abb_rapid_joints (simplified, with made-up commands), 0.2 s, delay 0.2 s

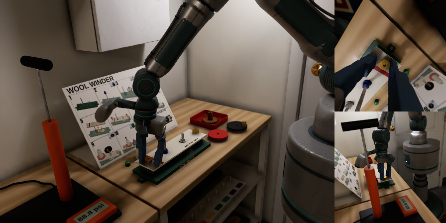R joints -43 41 101 -4 32 110, 469 398 62, 11 5 -99, 89 44 12, 34. Torso joints 150. Base. Camera -129 870 517, 66 -65 -37, -71 -70 -6
MoveAbsJ [-43.0,40.8,100.6,-3.8,31.8,109.8], v10, fine, tool0;
g_MoveTo 34.4;
Set_torso [150.2];
Set_base [0.0,0.0,0.0];

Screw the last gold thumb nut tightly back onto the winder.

MoveAbsJ [-41.7,41.0,100.0,7.5,33.4,45.5], v300, fine, tool0;
Set_base [0.2,0.0,0.0];
